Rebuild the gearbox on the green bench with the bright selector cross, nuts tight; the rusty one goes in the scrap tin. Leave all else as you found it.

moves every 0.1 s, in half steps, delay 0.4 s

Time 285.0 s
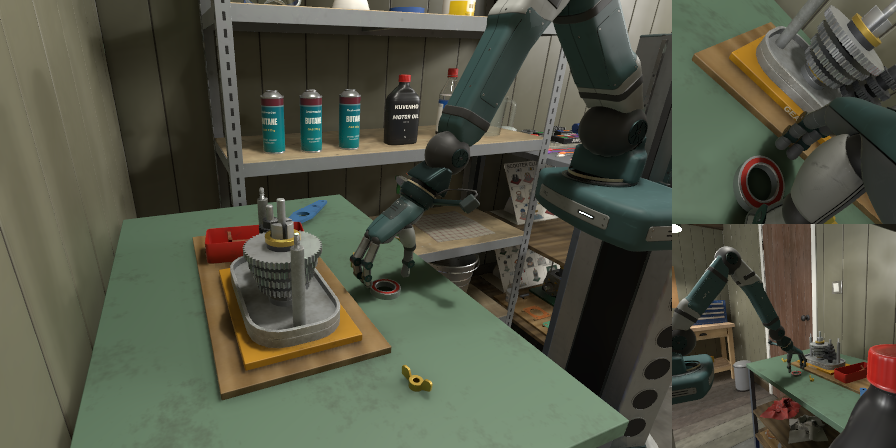C522 R524590407500600500407500463063t515507625i524586626m506586626e593463438

hold
Rt500511500i500489500m500488500
R500502500
Rt500511500i500489500m500488500
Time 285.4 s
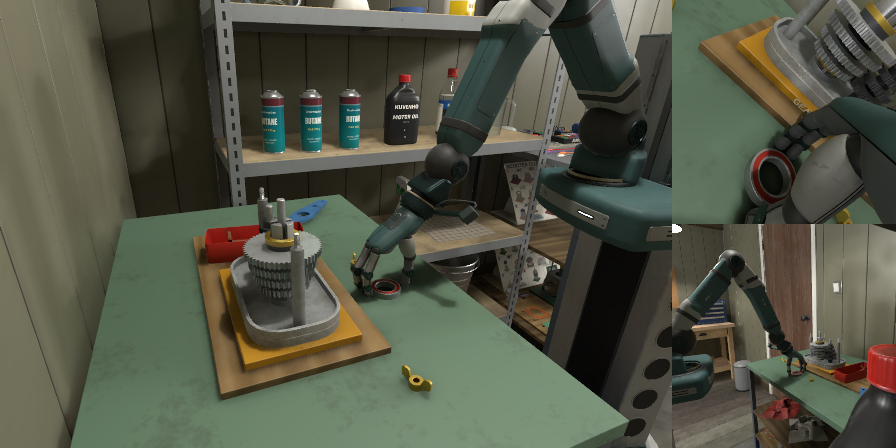C522 R524593407500600500407500463063t515507625i524586626m506586626e591465437

Rt500500499i500499499m500499499
Rt501508499i500497499m500497498
Rt501516498i499494499m500494498
Rt502521497i499491499m500491498
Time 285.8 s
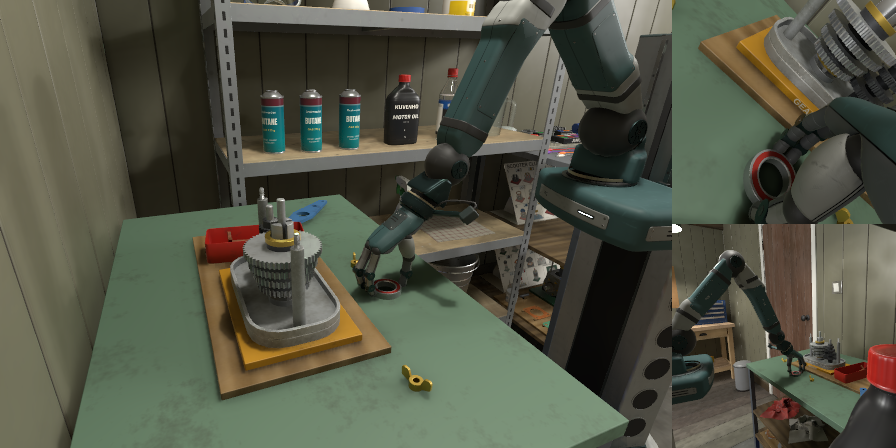C522 R524593407500600500407500463049t515514625i524578626m506578626e591465437

hold
Rt501521496i499489498m500489497
hold
hold
hold
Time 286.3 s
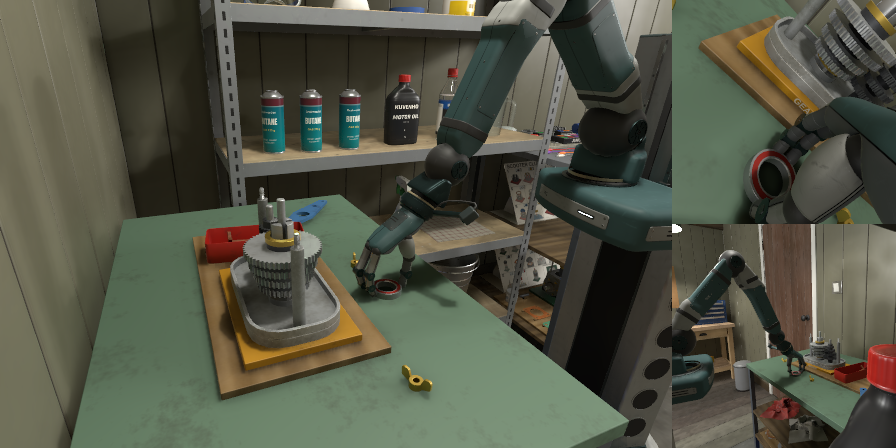C522 R524593407500600500407500463047t515515624i524577625m506577625e591465437

R500478502
R500452500
R500432500
R500424500
R496418498
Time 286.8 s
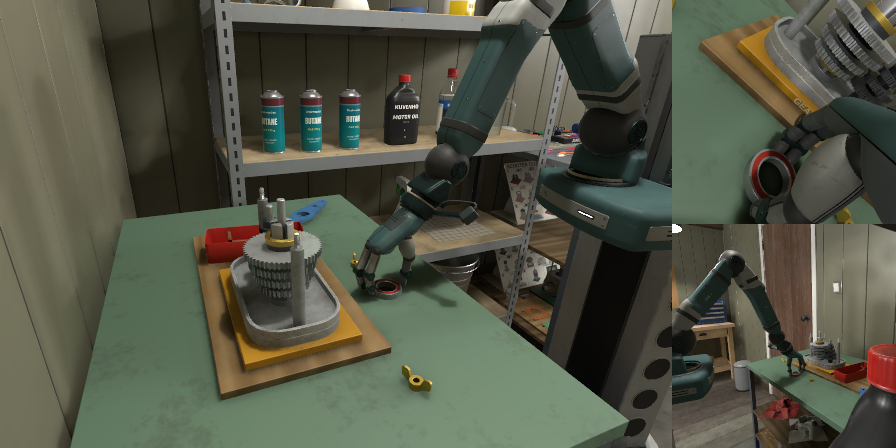C522 R524593407500600500407500463047t515515624i524577625m506577625e591465437

R490416496
R478414490
R464414482
R450416476
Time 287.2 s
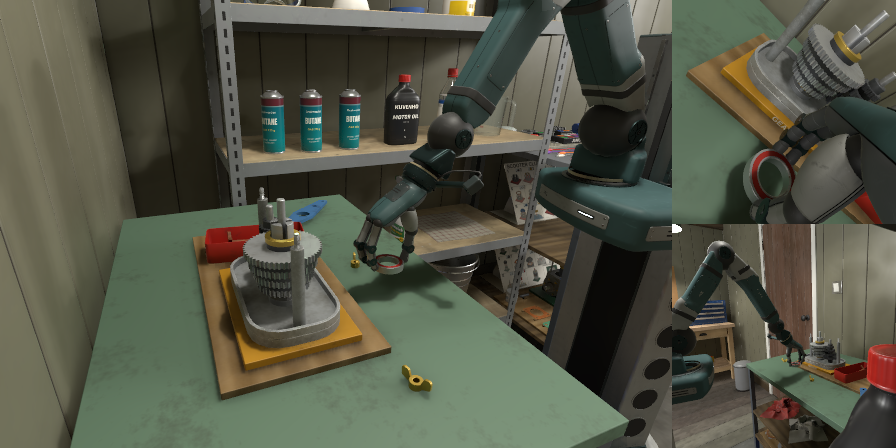C522 R524578407500600500407500463047t515515624i524577625m506577625e600458440

R438424469500498500500
R428434465
R422442461
R418446459
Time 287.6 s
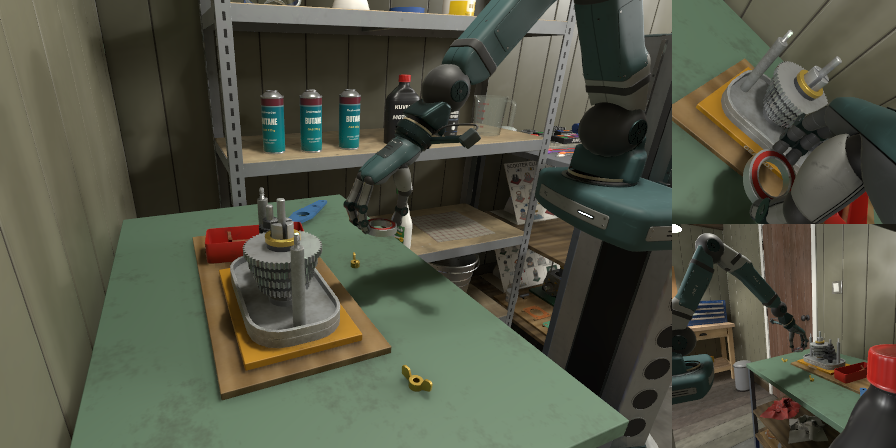C522 R518560404500600500407500463047t515515624i524577625m506577625e608453444

R418452459500498502500
R424458463
R432462467
R444474472
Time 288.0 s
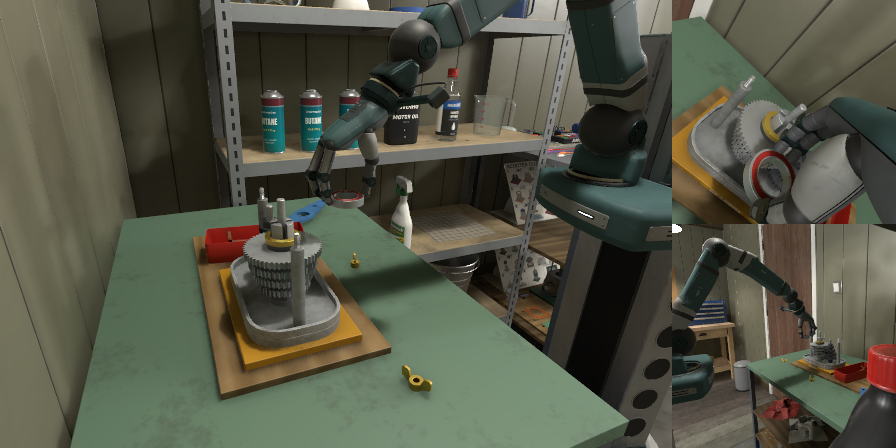C522 R502546396501600500407501462047t515515624i524577625m506577625e603456441

R454490476
R472510486
R490526494
R498522500
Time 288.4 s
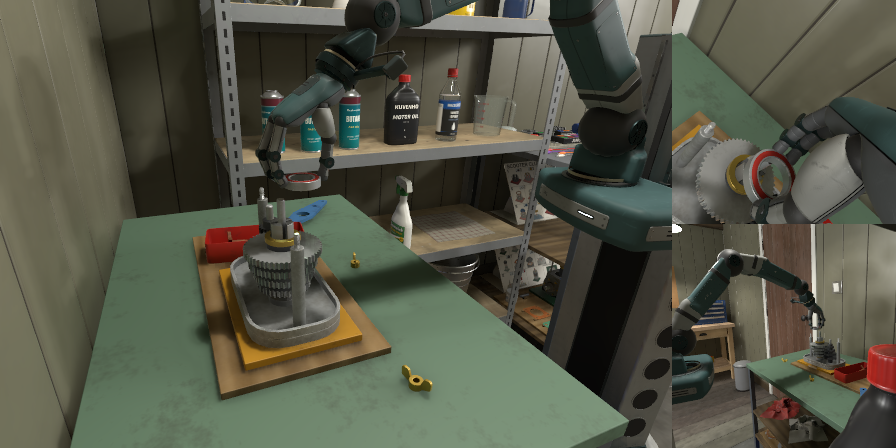C522 R487537388500600500408501461047t515515624i524577625m506577625e592464437

R500510500
hold
R500500500500500500500
hold
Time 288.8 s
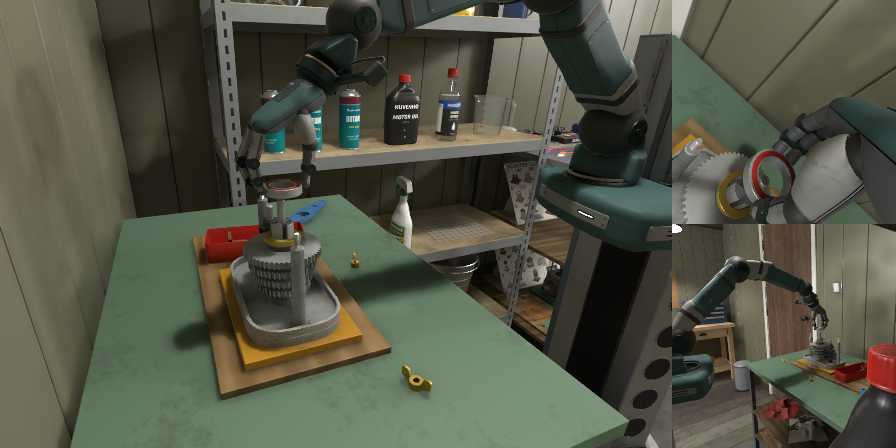C522 R482540385500600500408500461047t515515624i524577625m506577625e587469434

hold
R498516502
R496534502
R498544502
R500542500
R500532500
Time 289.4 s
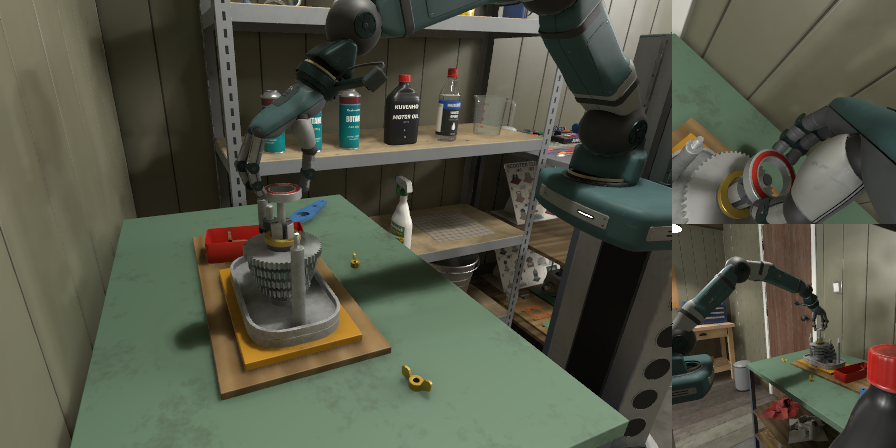C522 R481541385500600500408500461047t515515624i524577625m506577625e586470434

R500526500
R500526502
R500524502
R500514500
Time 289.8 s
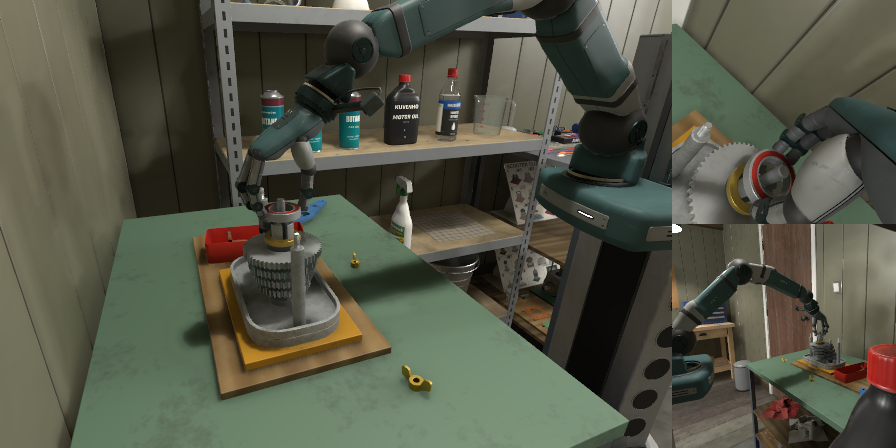C522 R481549385500600500408500461047t515515624i524577625m506577625e584472433

R500504500
hold
hold
R500500500t501510499i499495500m500495499
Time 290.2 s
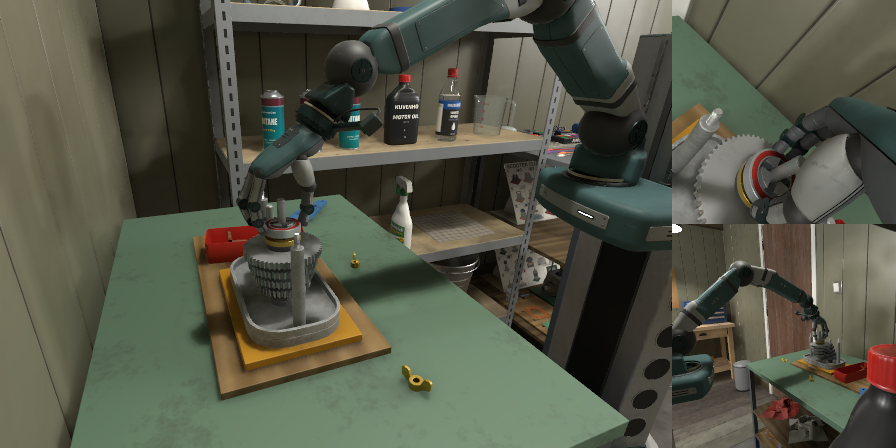C522 R481555385500600500408500461047t515515624i524577625m506577625e583473432

Rt500501500i500499500m500499500
Rt500498500i500502500m500502500
R502496500t500496500i500504500m500504500
R502476500t500494500i500507500m500508500
R500452500i500506500
R500434502t500498500m500504500
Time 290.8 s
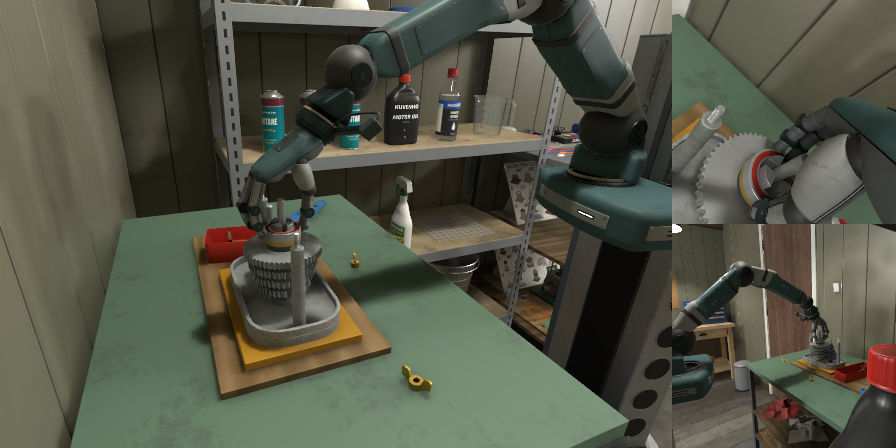C522 R481556385500600500408500461049t515514624i524578625m506577625e583474432

R500426504i500501500
R500432520500502500500
R500448542500506500500
R501482568498512500500
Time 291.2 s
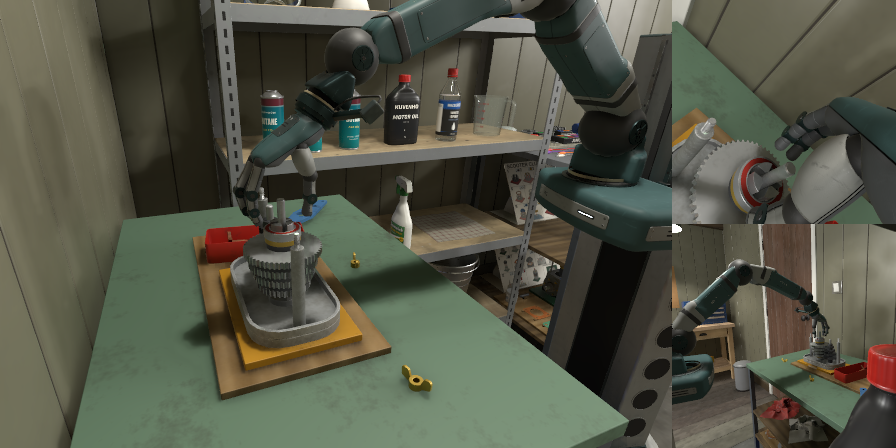C522 R481549385500600500408500461061t515508624i524585625m506585625e584472433

R501516588498516500500
R501530598500516500500
R501532602500518498500
R501534606500520498500
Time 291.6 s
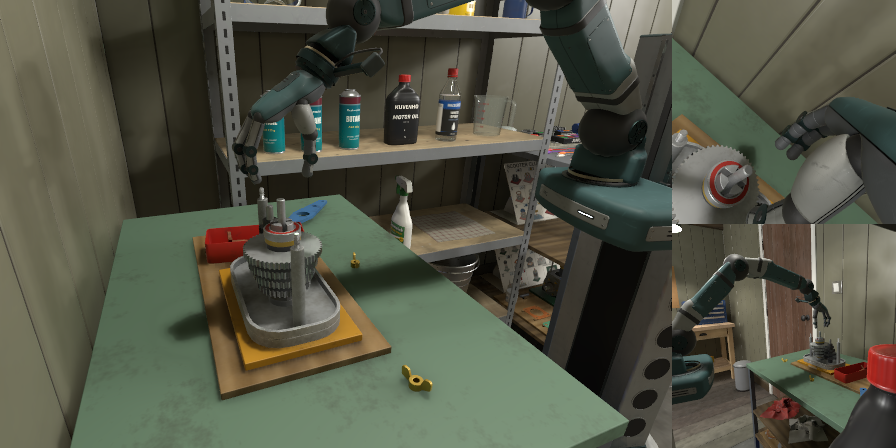C522 R481536392500600500407500464061t515509624i524585625m506585625e588468436

R501534606500518500500
R501534606500518500500
R501534604498520500500
R501534604498520500500
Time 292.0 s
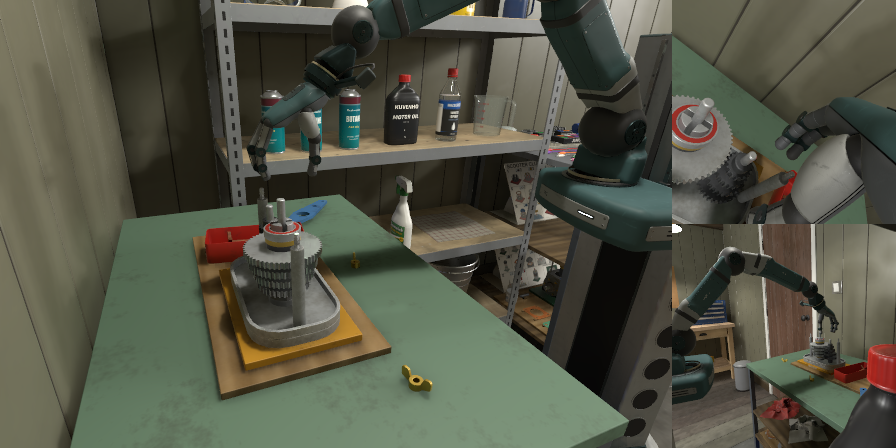C522 R481542413500600499403500477061t515509624i524585625m506585625e590464443

R503532606500520500500
R503532606500520500500
R503534608500520500500
R501534606500520500500
